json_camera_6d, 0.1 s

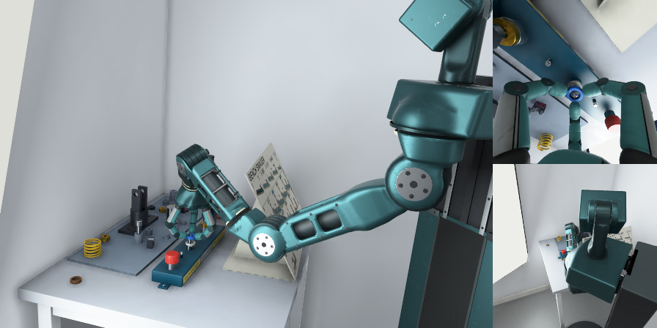R -148 197 1199, -8 96 25, 1 25 -97, 27, tips 0 -22 135, 19 11 135, -19 11 135. Base. Camera 563, 8 -97 -25
{"arm": {"position": [-0.148, 0.197, 1.199], "rotation": [0.996, 0.078, 0.033, 0.013, 0.254, -0.967], "gripper": 0.027, "thumb": [0.000, -0.022, 0.135], "index": [0.019, 0.011, 0.135], "middle": [-0.019, 0.011, 0.135]}, "base": [0.000, 0.000, 0.000]}

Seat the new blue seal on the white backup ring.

{"arm": {"position": [-0.147, 0.194, 1.198], "rotation": [0.997, 0.066, 0.030, 0.012, 0.254, -0.967], "gripper": 0.029, "thumb": [0.000, -0.023, 0.136], "index": [0.020, 0.011, 0.136], "middle": [-0.020, 0.012, 0.136]}, "base": [0.000, 0.000, 0.000]}
